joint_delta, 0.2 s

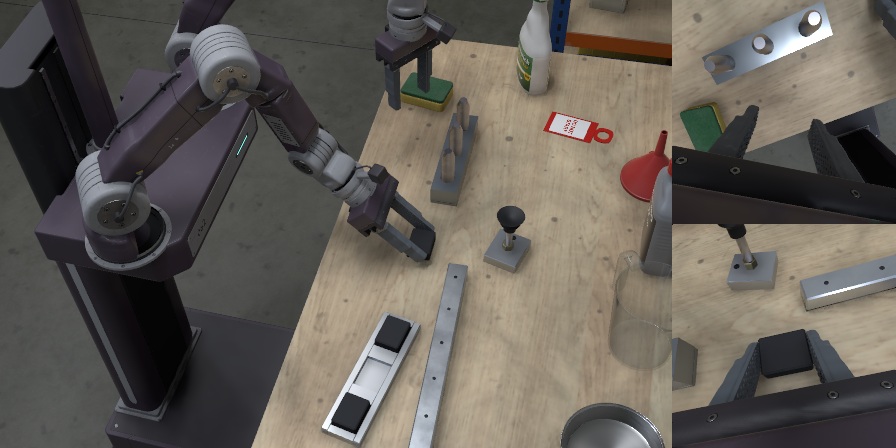R joints -35 42 119 -128 31 158, 520 0 29, 71 -1 -70, 0 -100 1, 53. L joints 6 23 91 0 66 -41, 445 227 166, 0 0 -100, -58 -81 0, 59. Torso joints 683. Camera 759 -1033 1321, -23 61 -76, 96 28 -7

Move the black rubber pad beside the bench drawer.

R501516498479508523495
